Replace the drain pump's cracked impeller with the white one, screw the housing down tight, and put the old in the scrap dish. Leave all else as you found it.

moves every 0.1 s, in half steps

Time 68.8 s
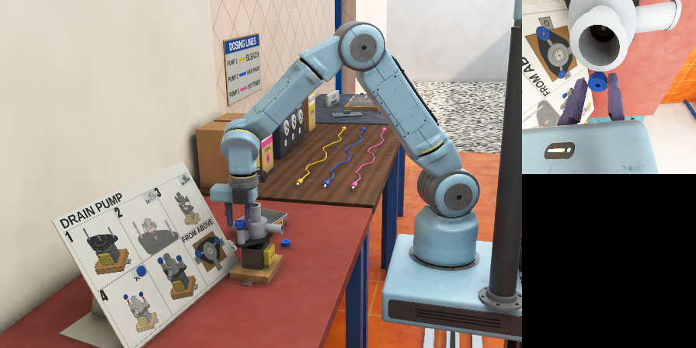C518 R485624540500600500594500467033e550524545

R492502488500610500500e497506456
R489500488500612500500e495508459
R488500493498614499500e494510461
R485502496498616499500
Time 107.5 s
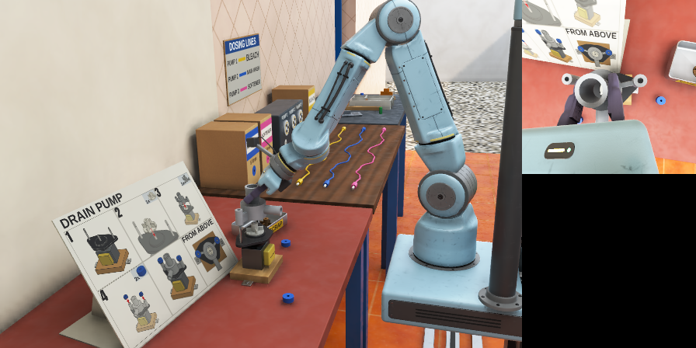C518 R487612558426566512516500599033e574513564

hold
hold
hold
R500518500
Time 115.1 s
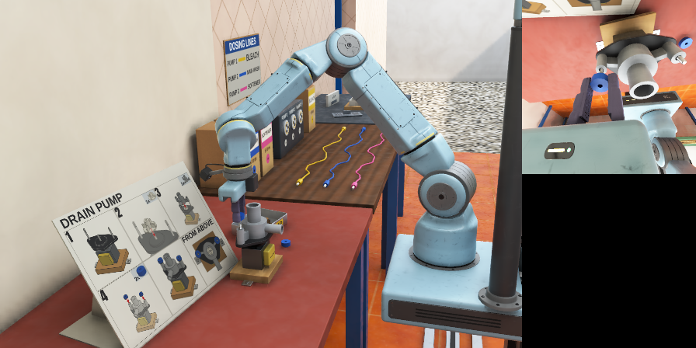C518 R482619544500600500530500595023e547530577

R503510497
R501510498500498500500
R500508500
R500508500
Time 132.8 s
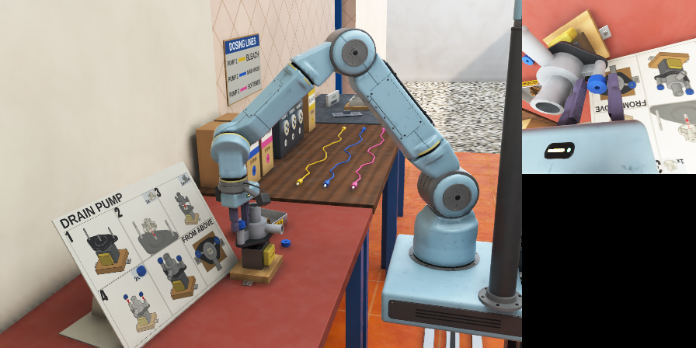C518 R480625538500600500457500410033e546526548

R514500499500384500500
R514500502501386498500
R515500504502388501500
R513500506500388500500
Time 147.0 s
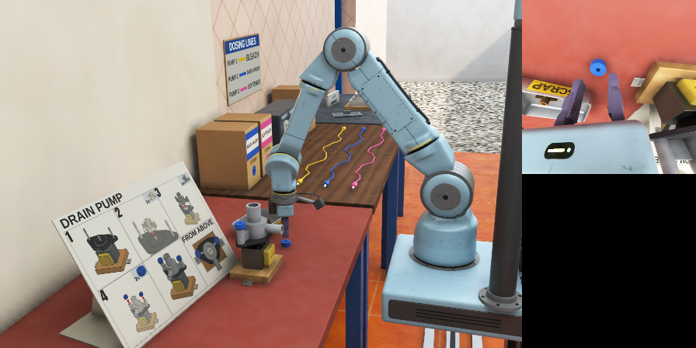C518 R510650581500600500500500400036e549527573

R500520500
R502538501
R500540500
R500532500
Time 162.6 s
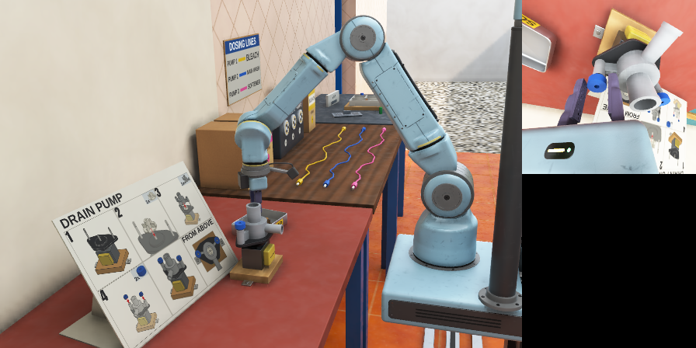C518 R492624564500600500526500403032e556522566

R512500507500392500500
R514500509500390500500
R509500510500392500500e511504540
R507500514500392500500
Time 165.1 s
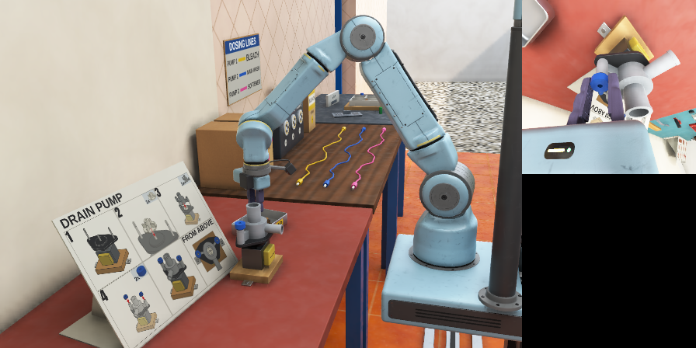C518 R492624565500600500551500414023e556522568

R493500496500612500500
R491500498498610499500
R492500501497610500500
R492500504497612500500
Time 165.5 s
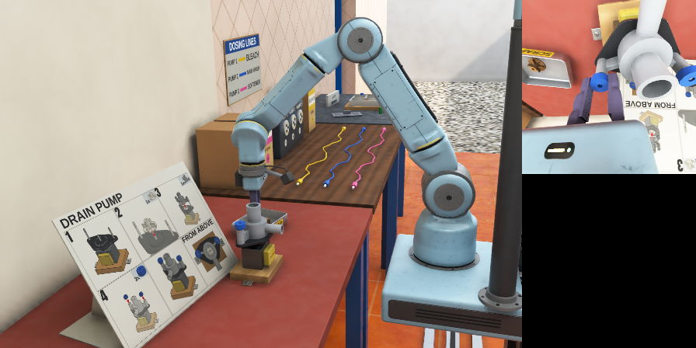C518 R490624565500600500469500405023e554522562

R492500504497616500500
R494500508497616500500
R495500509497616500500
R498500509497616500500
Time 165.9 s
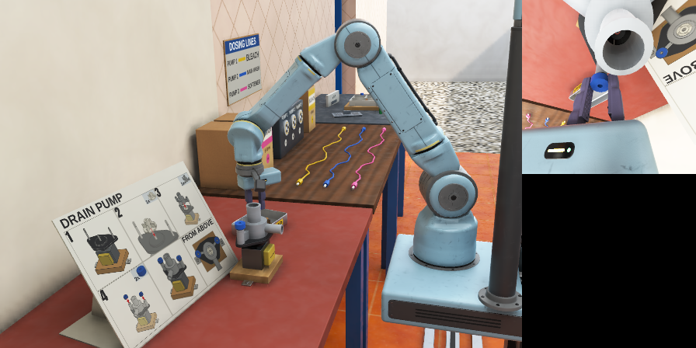C518 R488624566500600501412500453023e552523556

R499500510497616500500
R502500510499616502500
R504500508499614502500e498502480
R506500508499618502500
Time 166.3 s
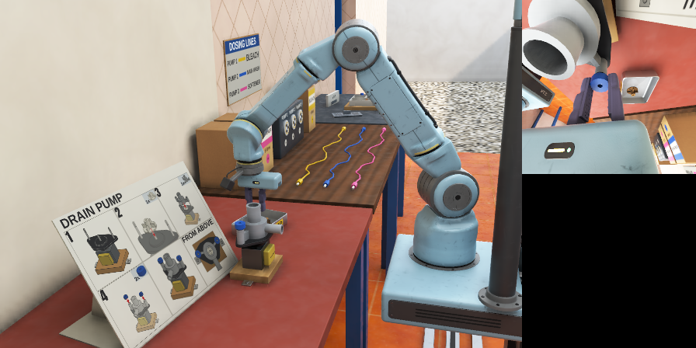C518 R489624569501600501413500550023e550524550

R508500506499616502500
R509500505499614502500
R509500502499600502500
R504500501499556502500
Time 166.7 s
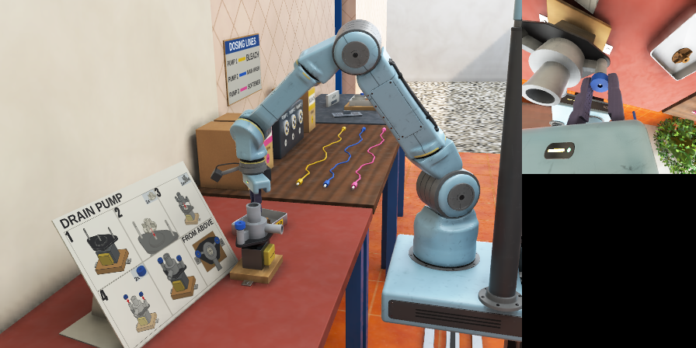C518 R490624570501600500472500596023e550524544

R500500500499516502500
hold
hold
R499500504499500502510
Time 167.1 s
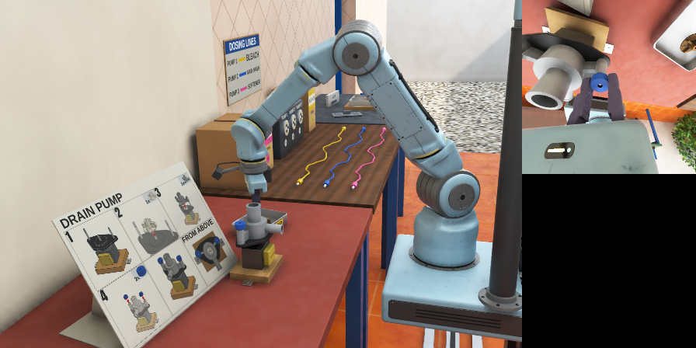C518 R491624570501600500487500599023e550524543

R498500506499492502500
R493500502499450502500
R488498495502406501500
R487498494502388501500
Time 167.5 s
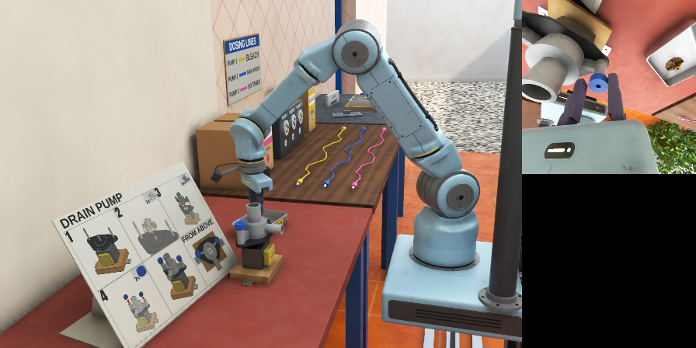C518 R489624571500600500451500587033e550524547

R489500491500386500500
R492500488501386498500
R494500485501384498500
R497500485500386500500
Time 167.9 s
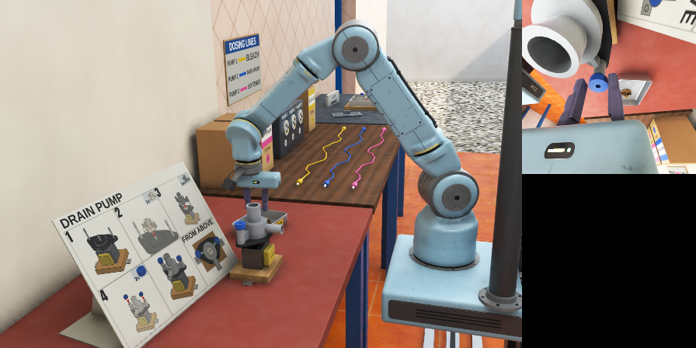C518 R487624568500600500402500518033e550524553

R502500486500384500500
R504500485502386501500
R506500487502388501500
R510500491500384500500
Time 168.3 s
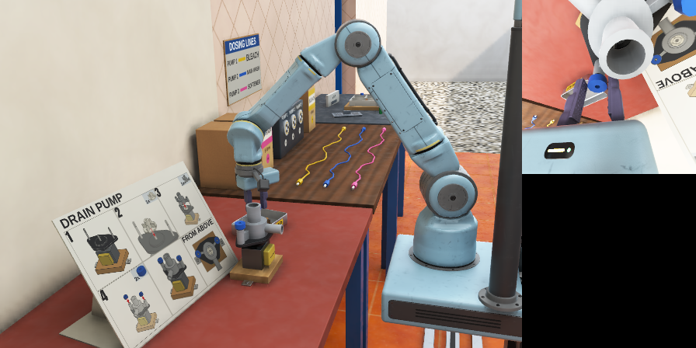C518 R488624565500600500424500435033e552523558

R513500490501384498500
R514500493501386498500
R514500496500388500500
R514500502500388500500
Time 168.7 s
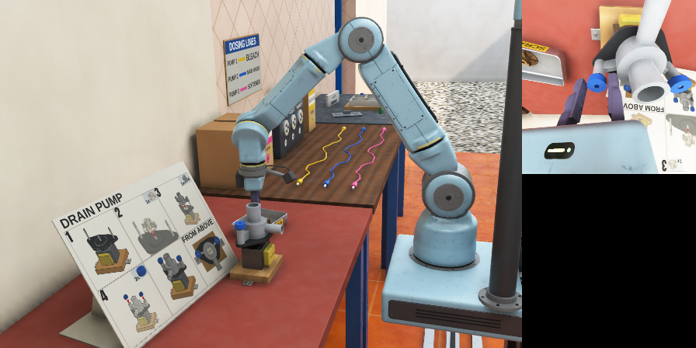C518 R491624564500600500491500400033e555522564

R515500504502390501500
R513500506500392500500e512500536
R514500509500392500500e512502539
R510500513500394500500
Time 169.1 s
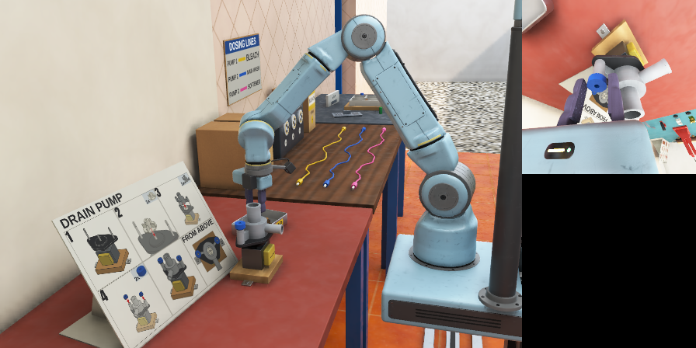C518 R494624565500600500569500428033e558522571

R505500512500394500500
R503502513500396500500
R501502514502396501500
R498500514502396501500
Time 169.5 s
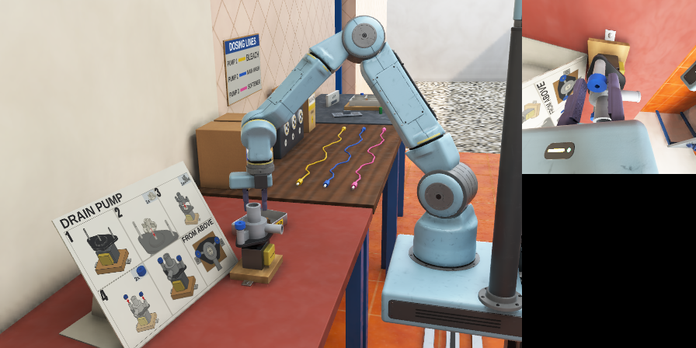C518 R495624568500600500599500510033e559523579

R497500513500394500500
R495500512500410500500
R496500507500448500500
hold
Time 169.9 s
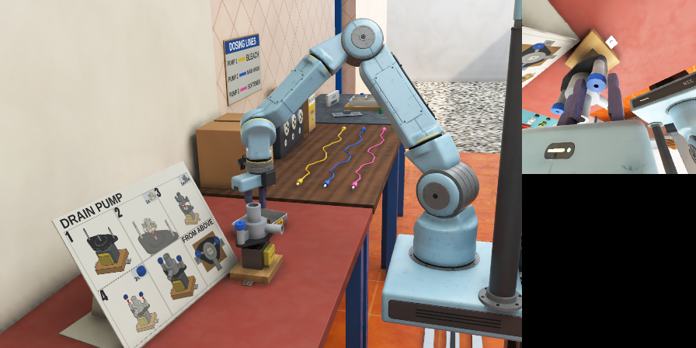C518 R494624570499600500575500566033e559525585

R498500499
hold
R498500499500500500467
R497500497
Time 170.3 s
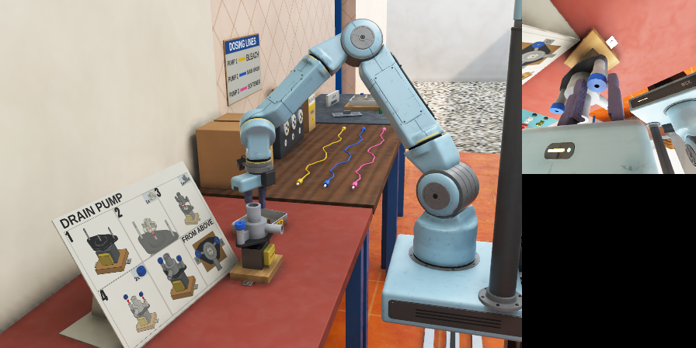C518 R494624570500600500574500568029e559526585

R497500495500514500500
R502500494500554500500
R504500493500590500500
R503500490500604500500
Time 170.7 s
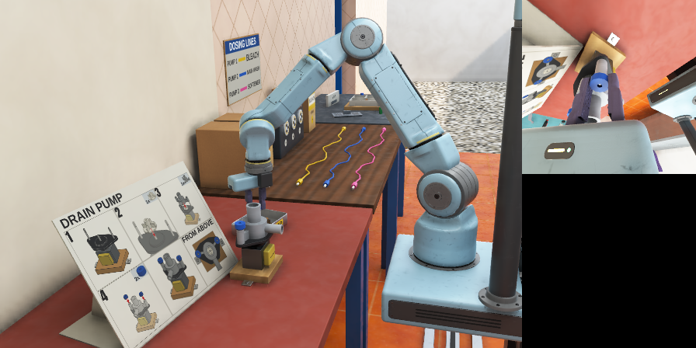C518 R494624569500600500593500536024e558524581

R500500490500606500500
R499500489498606499500
R498500490498608499500
R495500491500610500500
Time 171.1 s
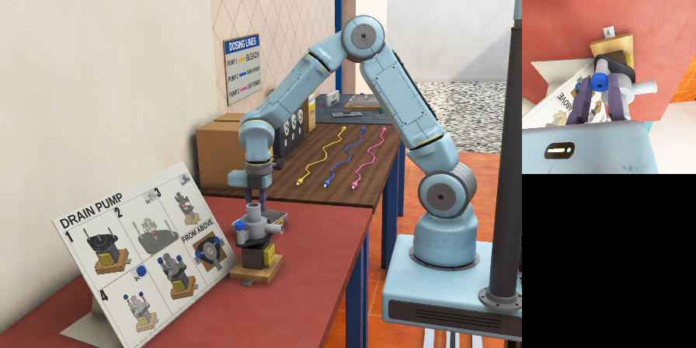C518 R494624566500600500590500456024e557522573

R494500492500610500500
R492500494500610500500
R491500495500610500500
R491500498498610499500
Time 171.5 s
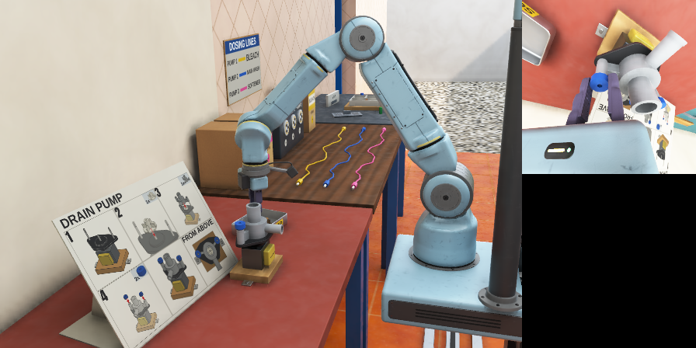C518 R492624565500600500527500404024e555522566

R490500499497612500500
R490500502499610502500
R492500504500612500500
R492500506498614499500
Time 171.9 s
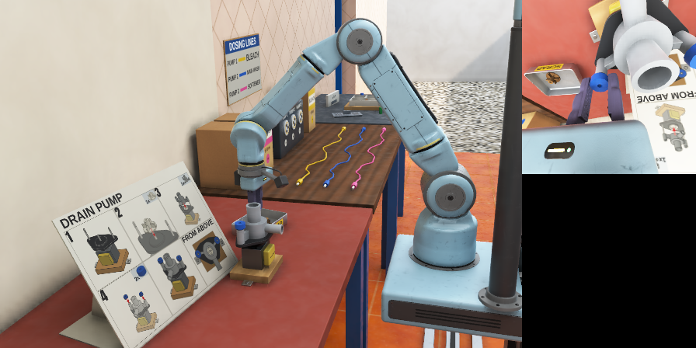C518 R489625565500600501445500416024e553522560

R494500508497616500500
R495500509497616500500
R500500510499616502500
R501500511500616500500
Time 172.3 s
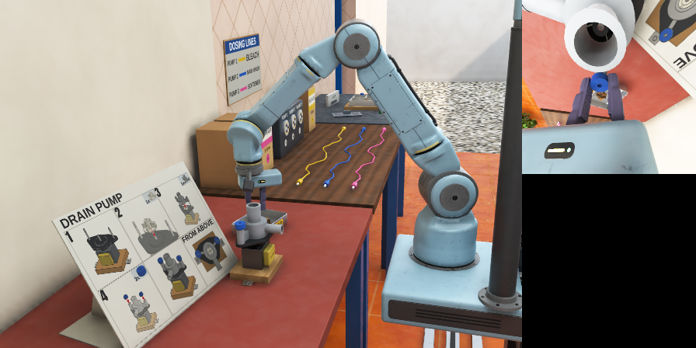C518 R488625567500600500400500491024e551523554

R502500510500614500500e495502481
R505500509499616502500e495500481
R506500508499616502500e496502473
R509500505500612500500
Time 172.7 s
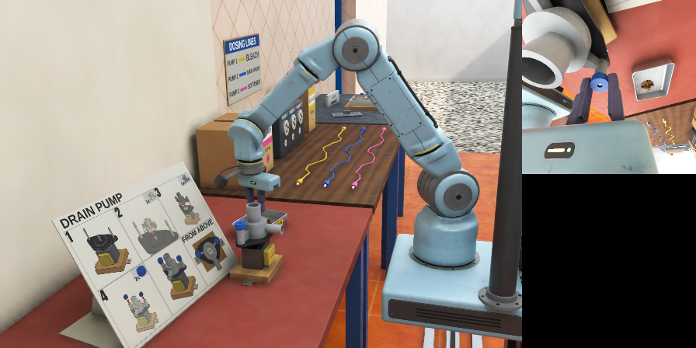C518 R489625570500600500430500571024e550523549

R510500503498614499500
R509500502497594500500
R504500501499548502500
hold
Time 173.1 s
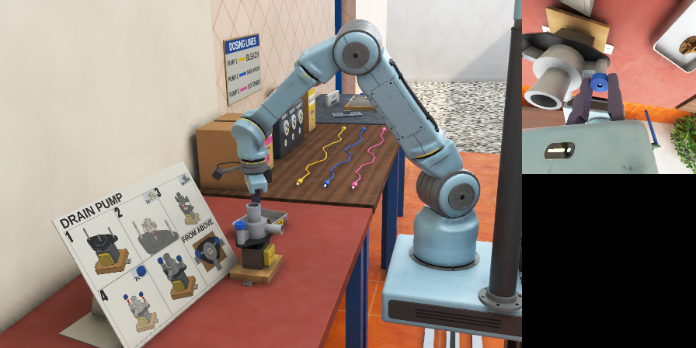C518 R491625571500600500487500599023e550524543

hold
R500500503500500500510
R498500506500492500509
R493500502500450500500
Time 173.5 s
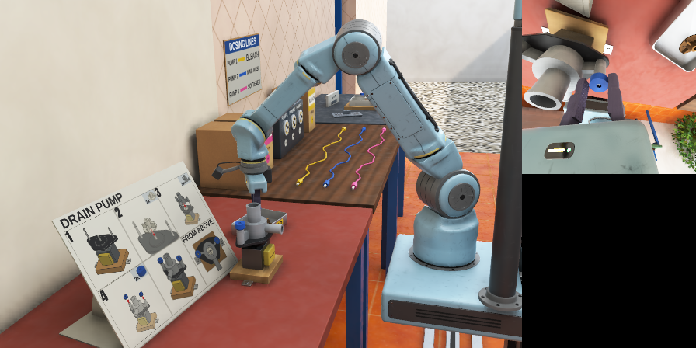C518 R490625571500600500485500599034e550524544

R490500497500406500500
R487500494500390500500
R488500490500384500500
R490500487501384498500
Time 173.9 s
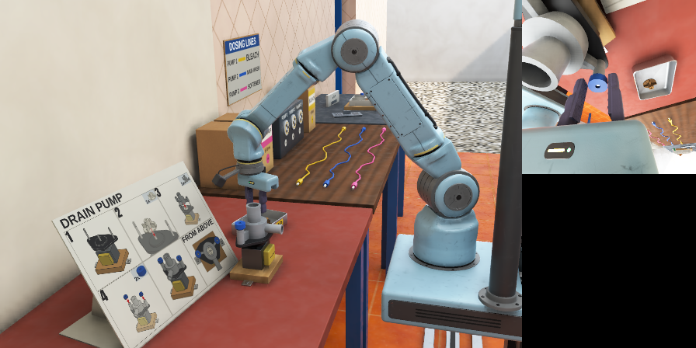C518 R488625570500600500426500568033e550524550

R495500488502384501500
R499500486502384501500
R502498486501386498500
R503500484501386498500
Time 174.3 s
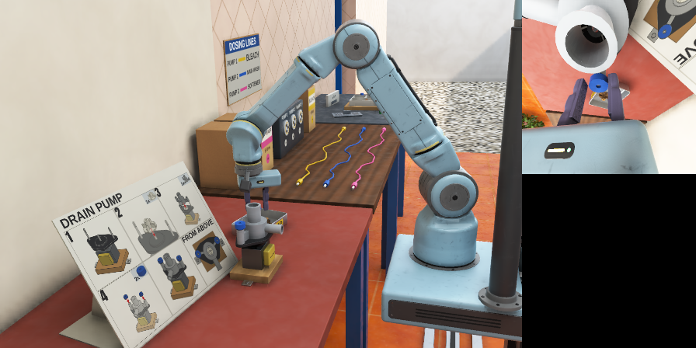C518 R488624567500600500403500475033e551523556

R506500487500384500500
R510500488500384500500
R513500490500384500500
R515500494500384500500
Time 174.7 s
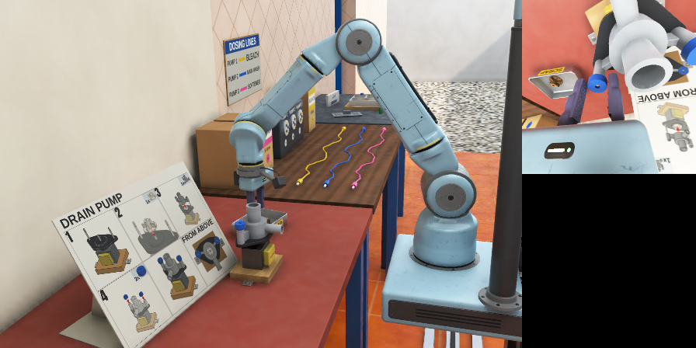C518 R489625564500600500459500409033e553522561

R514500499502386501500
R514500502502388501500
R513500503500392500500
R513500506500392500500
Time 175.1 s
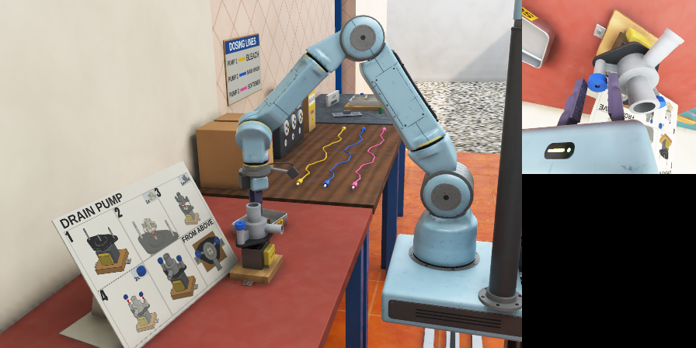C518 R493624564500600500543500410033e556522567

R512500507501392498500
R509500510502392501500e509504539
R507502514500394500500
R506502515500394500500
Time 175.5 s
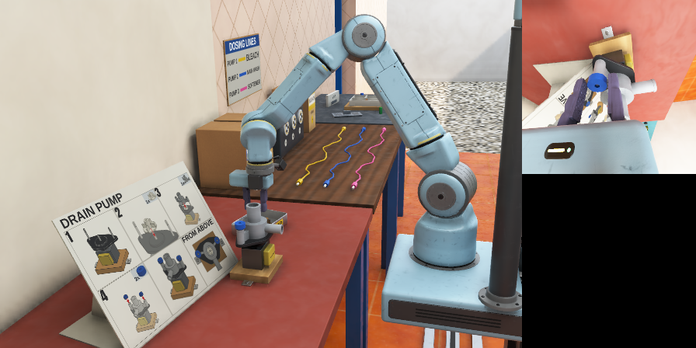C518 R495625567500600500596500471033e558522575

R500500513500396500500
R498498514500396500500
R496500515500396500500
R494500511500410500500
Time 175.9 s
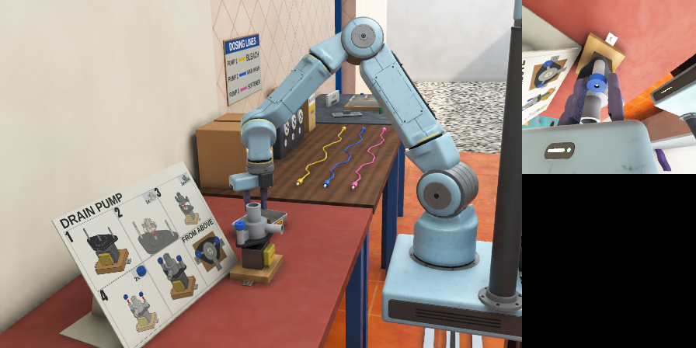C518 R494624569500600500588500548033e559525583

R496500505500448500500
R499500502500484500500
R500500500
hold
R498500499500500500467
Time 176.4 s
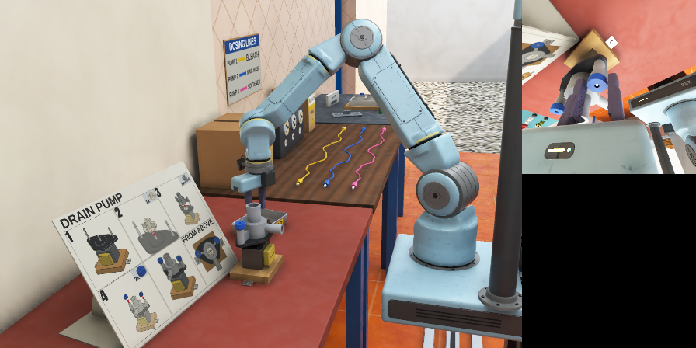C518 R494624570500600500574500567033e559526586

R497500497
R497502495500514500500
R501502493500554500500
R504502493500590500500
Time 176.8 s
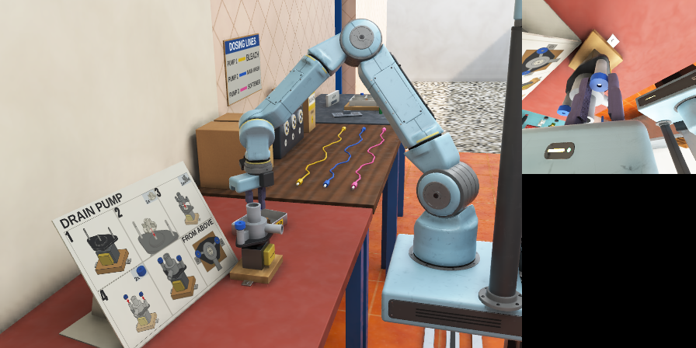C518 R494624569500600500585500553025e558525584

R503502490500602500500
R500502490500606500500
R499502489500608500500
R496502489500610500500
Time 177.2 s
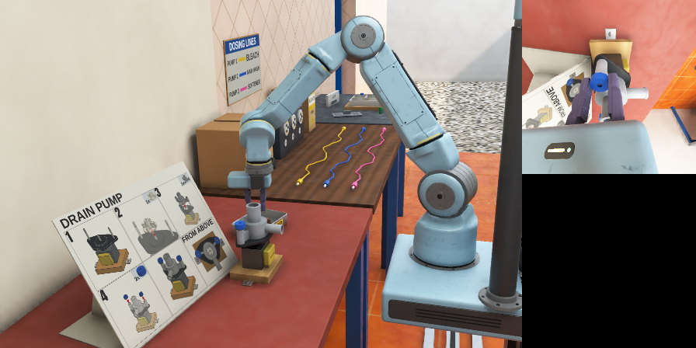C518 R494625567500600500597500476024e558523575

R495502491500610500500
R494502492499608502500
R492502494499610502500
R491502495498610499500
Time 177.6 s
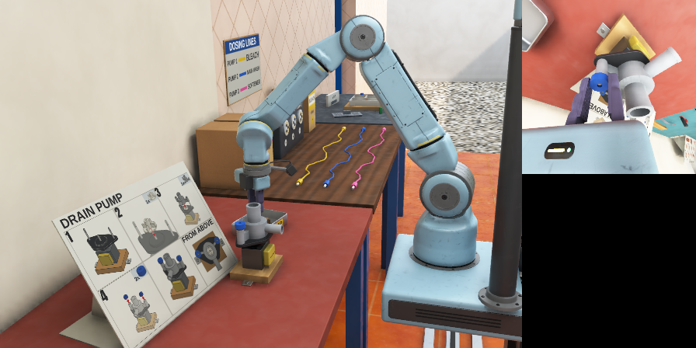C518 R492625565500600500547500411024e556522568

R491502498498610499500
R490502499498610499500
R490502502497614500500
R491502505497616500500
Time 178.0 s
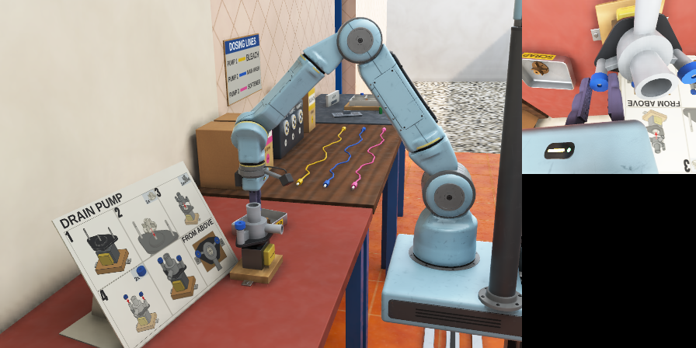C518 R490625565500600501464501407024e554522561

R492502506497614500500
R495502509497616500500
R497502510497616500500
R500502510497618500500
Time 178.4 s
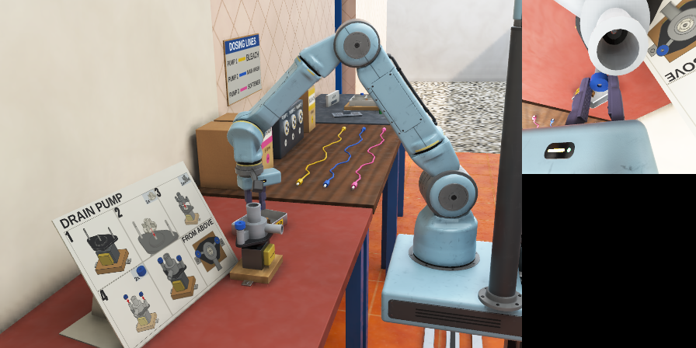C518 R488625567500600501405500468024e551523556

R501502511499616502500
R504502511499616502500e497502482
R505502509499616502500
R509502508499616502500
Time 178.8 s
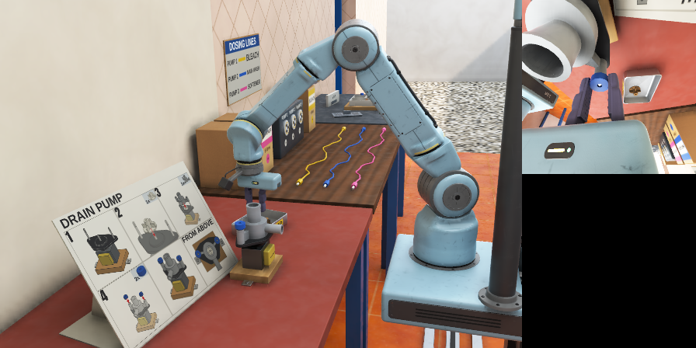C518 R488625569500600500416500554024e550524550

R511502506499616502500
R512502505499618502500
R512502502498596499500
R504500501500546500500
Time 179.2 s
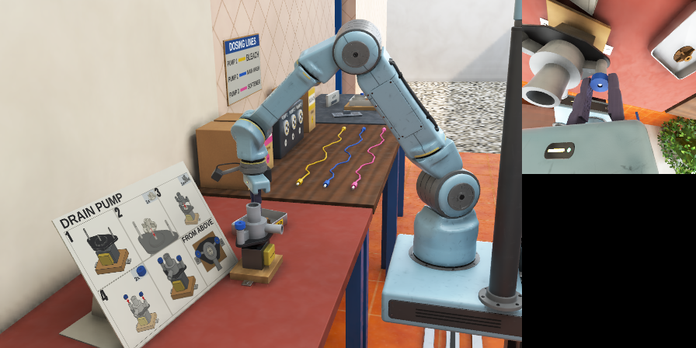C518 R490625570500600500481500598023e550524544

R500500500500514500500
R500500500
hold
R500500500500502500513
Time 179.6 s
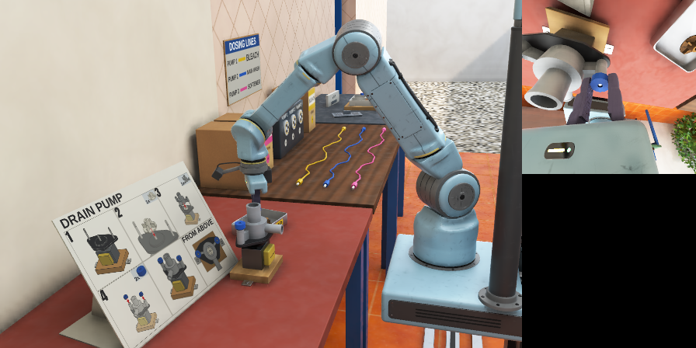C518 R491625570500600500486500599023e550524543

hold
hold
hold
R500500500
R499500504
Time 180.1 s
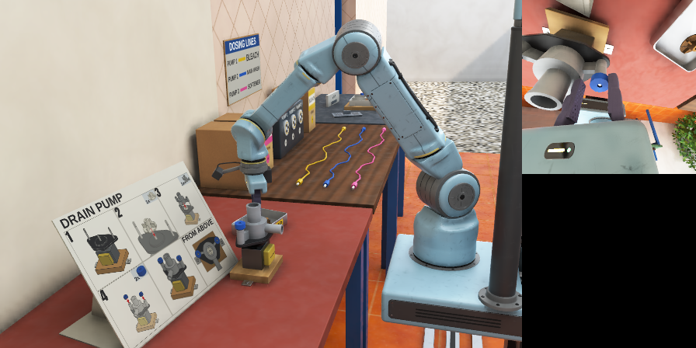C518 R491625571500600500487500599036e550524543

R499500507
hold
hold
hold
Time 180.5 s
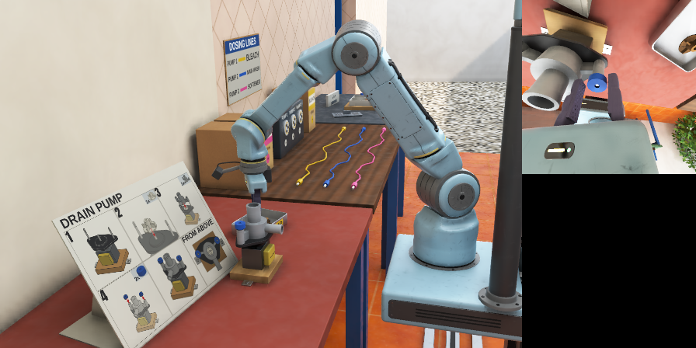C518 R491625572500600500487500599036e549524544

R500474500
R503450500
R515438497
R529438496
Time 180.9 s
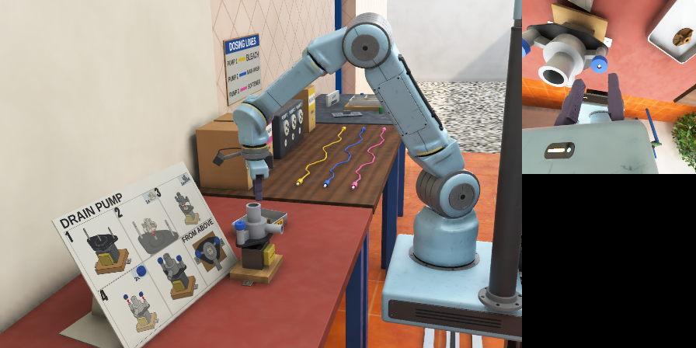C518 R492616571500600500487500599036e555521544

R549440491
R563442490
R569444489
R566448490
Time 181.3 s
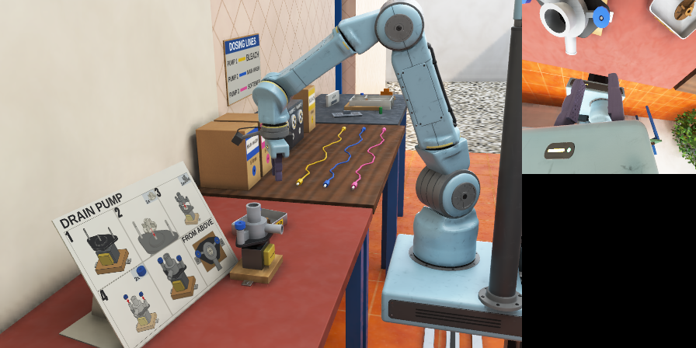C518 R504603569500600500487500599036e572513545

R553466492
R534488494
R514502496
hold
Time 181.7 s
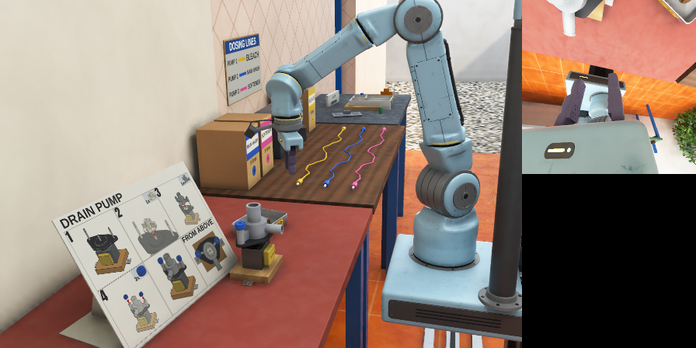C518 R513598568500600500487500599036e583510548

R503500500
R500500500
R500500500500500500536
hold
hold
